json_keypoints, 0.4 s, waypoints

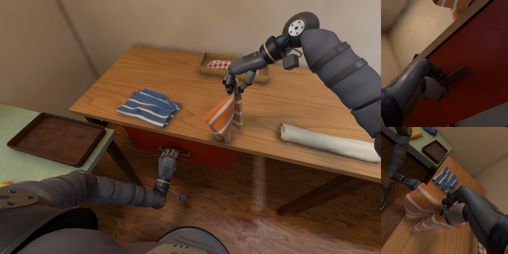R 575 -15 1048, -1 1 -100, -1 100 1, 0, tips 18 44 122, 22 60 125, 4 59 125, -12 55 122, -27 56 109. L 487 185 697, 91 2 -42, -42 1 -91, 3, tips 16 -34 123, 20 -54 125, 6 -49 124, -12 -56 121, -27 -60 109. Base. Head 15 52. Camera 126 20 1407, 59 16 -79, 26 -97 0
{"right": {"points": [576.2, -16.1, 1167.8, 575.3, -24.9, 1047.7, 575.2, -4.8, 1047.9], "thumb": [18.3, 44.2, 121.6], "index": [21.9, 59.6, 125.2], "middle": [4.2, 58.9, 124.7], "ring": [-12.3, 55.0, 121.7], "little": [-27.2, 56.1, 109.2]}, "left": {"points": [377.7, 183.4, 746.5, 482.1, 185.6, 686.2, 491.7, 185.4, 707.2], "thumb": [15.6, -33.9, 123.3], "index": [20.4, -54.4, 124.6], "middle": [6.0, -49.5, 123.5], "ring": [-12.5, -56.1, 121.0], "little": [-27.3, -60.5, 109.3]}, "base": [0.0, 0.0, 0.000], "head": [0.261, 0.907]}

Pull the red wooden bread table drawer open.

{"right": {"points": [573.8, -16.1, 1169.3, 573.1, -24.9, 1049.2, 573.0, -4.9, 1049.4], "thumb": [18.6, 63.2, 112.4], "index": [20.5, 44.7, 119.1], "middle": [4.5, 52.0, 121.7], "ring": [-12.1, 54.8, 121.3], "little": [-27.3, 56.7, 109.2]}, "left": {"points": [217.2, 181.9, 747.9, 322.5, 183.0, 689.5, 330.7, 183.1, 707.7], "thumb": [20.8, -73.2, 101.5], "index": [19.3, -31.4, 113.0], "middle": [5.3, -41.7, 119.3], "ring": [-12.0, -51.3, 119.0], "little": [-26.8, -56.2, 108.4]}}
